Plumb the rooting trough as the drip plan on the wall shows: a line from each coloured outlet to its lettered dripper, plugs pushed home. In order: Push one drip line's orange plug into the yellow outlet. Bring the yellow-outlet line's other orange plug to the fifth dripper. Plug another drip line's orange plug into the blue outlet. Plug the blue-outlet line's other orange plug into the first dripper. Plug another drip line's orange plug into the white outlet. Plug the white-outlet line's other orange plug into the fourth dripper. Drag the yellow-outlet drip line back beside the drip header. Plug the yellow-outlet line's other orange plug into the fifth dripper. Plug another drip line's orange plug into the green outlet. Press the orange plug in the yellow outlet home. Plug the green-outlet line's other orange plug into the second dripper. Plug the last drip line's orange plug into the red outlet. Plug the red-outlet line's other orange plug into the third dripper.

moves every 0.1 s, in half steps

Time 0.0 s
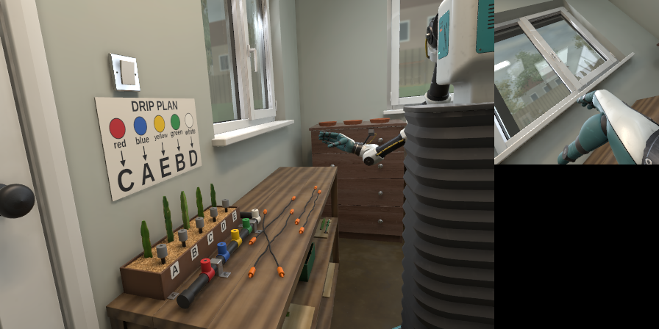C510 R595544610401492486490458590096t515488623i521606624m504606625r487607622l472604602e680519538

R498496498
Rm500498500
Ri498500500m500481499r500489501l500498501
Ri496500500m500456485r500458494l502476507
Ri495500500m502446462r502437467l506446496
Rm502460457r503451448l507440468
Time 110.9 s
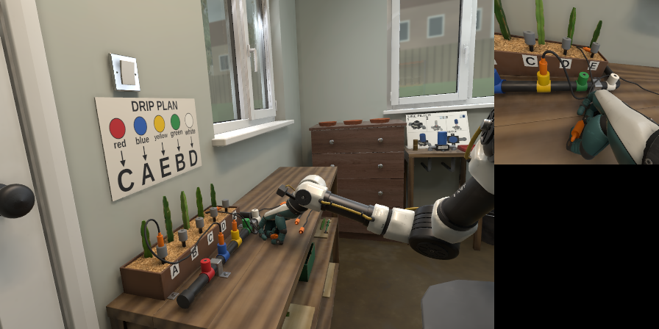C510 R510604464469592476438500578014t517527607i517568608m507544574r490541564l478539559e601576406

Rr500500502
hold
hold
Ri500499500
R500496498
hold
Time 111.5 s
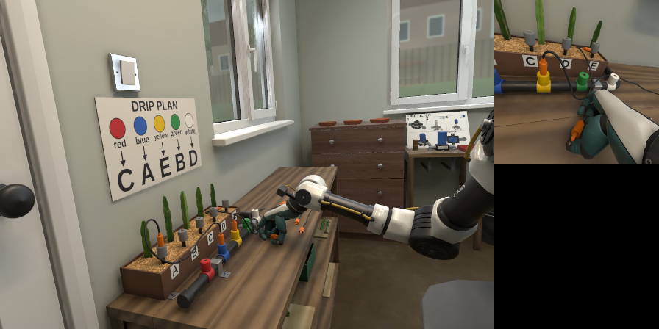C510 R509604464469592476438500578014t517527607i517568608m507544574r490541566l478539560e601576406

Ri500499500
R500496498
hold
hold
R500496498500502500500
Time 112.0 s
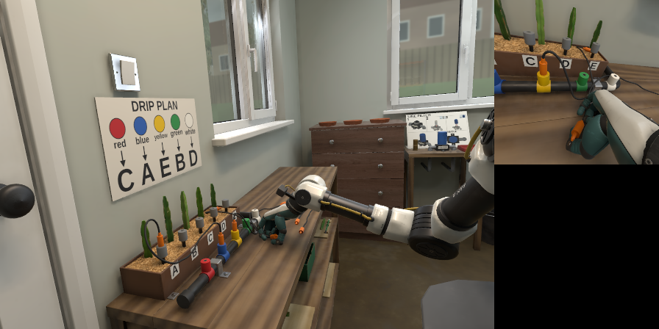C510 R509604464469592476438500578014t517527607i517567608m507544574r490541566l478539560e601576406

R502496498500510500500
R502496498500522500500
R504496498500532500500
R504496496500540500500
R506496496502542500500
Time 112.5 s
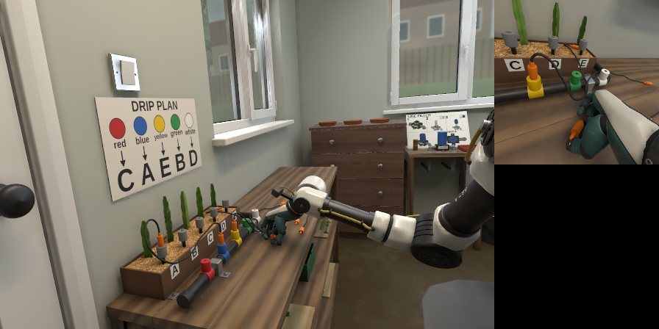C510 R510604465465592483457500590014t517527607i517567608m507544574r490541566l478539560e600579402

R506496496502544500500t500498500i500502500
R506496498500544500500
R504498496500544500500t499496500i499505499
R502496494500538500500i499505499
R502494492500532500500t499495500i499507499
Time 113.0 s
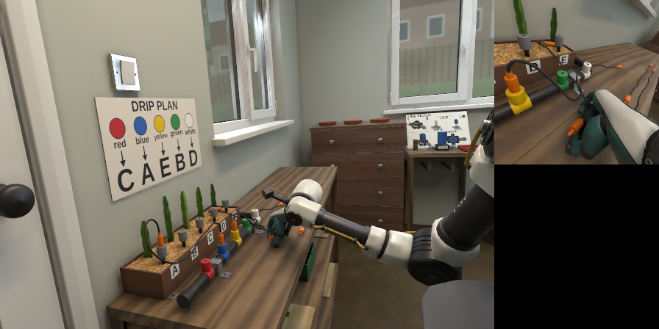C510 R511604465461592496490499599020t517523607i517572607m507544575r490541566l478539560e594585395

R500490492500518500500i499506500
R498490490500508498500t500496500i499507500m499500499
R497486488t500496500i499506500
R497484486
R497480486i500501500
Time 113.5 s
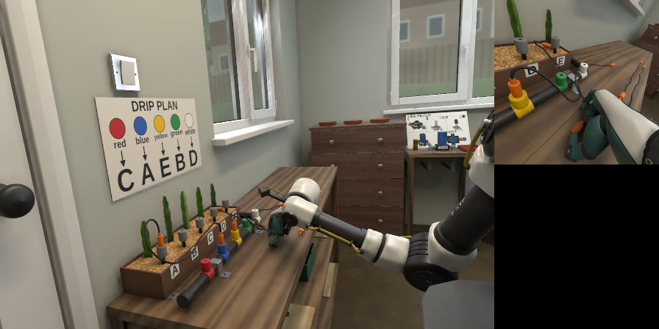C510 R510601463462592499496500600031t516517607i516581607m506544574r490541566l478539560e590587392

R497480486i500498500m501500500
R495478488i500497501
R495478488
R496478490
R498480492i500499500
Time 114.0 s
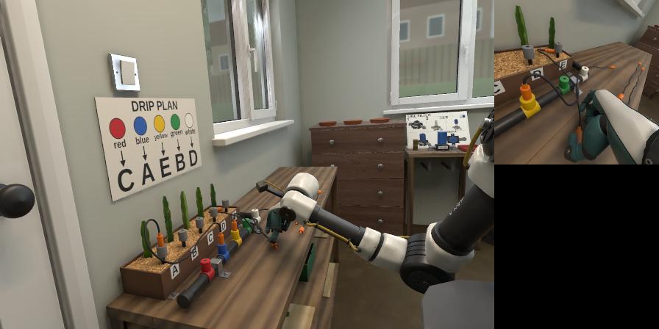C510 R509597460462592499496500600029t516517607i516578608m507544574r490541566l478539560e588587392

R500486494
hold
hold
hold
hold
